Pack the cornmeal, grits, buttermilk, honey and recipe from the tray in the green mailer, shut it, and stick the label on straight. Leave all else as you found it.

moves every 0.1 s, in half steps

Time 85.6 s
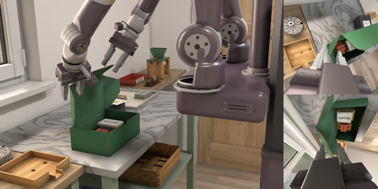C515 R466554567445581479581545462042e540455563 L439568517480583552580483557042e498471474

R530500564 L472490507508456459500
R528500563 L472488507510458460500
R520502564500498500500 L471488506510458460500
R493508564499490502500 L470488508510456460500
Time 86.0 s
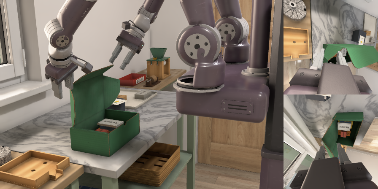C515 R472555581445581478581545463042e542456570 L433566519490585552549459577042e489471476

R467516562498484503500 L471488509510458460500
R454520560498482503500 L471490509508458461500
R452520559499480504524 L474494508510458460524
R454522553498480506500 L484500508510458460500
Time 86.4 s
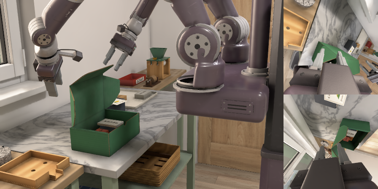C515 R463559595447579470585546473044e533465582 L426564520498583555508445583048e481473477

R459528542498482506500 L491508509510458460500
R471536519499484504500 L497518510508458461500
R482542497499486504500 L502524511507456460500
R491538489499490504500 L504524508507460463500
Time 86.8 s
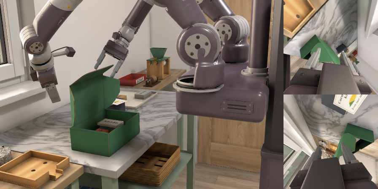C515 R456567600450577461586548484066e526476590 L425568523504580560465445576066e476478477

R495528489500494503500 L504524508508466466500
R499514494 L504518505507476478500
L503512502503486490500
hold
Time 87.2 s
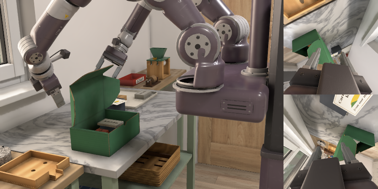C515 R455571599450577460586549486066e524479590 L425572524506577564442451565066e473482477

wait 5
R501498498
hold
hold
R509498484 L516500505
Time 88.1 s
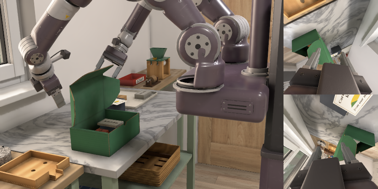C515 R455571599450577460586549486066e524479590 L425572524506577564442451565066e473482477

R515500469499498502500 L530500510501498498500
R520500463 L537500510
R520500463500498500500 L537500510
R517502463 L536504512
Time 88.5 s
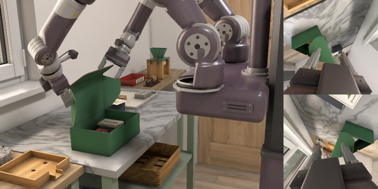C515 R459572592450576460586550487066e525476587 L432573527506576564441451564066e476479478

R514504463 L535506513
R510506465 L529506514
R508506466 L527504517500500500500
R506506468 L527504514
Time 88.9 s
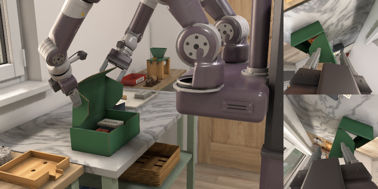C515 R460573584450577459586549487066e525475584 L438574530506577564441451564066e479478480

R508504469 L527504510
R516504472 L532506501
R528508476 L535510493
R531510481 L534514488
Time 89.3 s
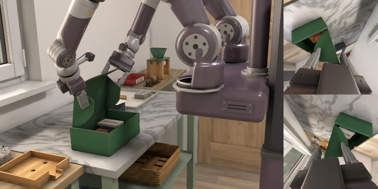C515 R464575578450577459586549487066e526473581 L444576531506576564441451564066e482477481

R530516482 L534518488
R530520482 L531520488
R529520484 L528522488
R527522487 L527524487
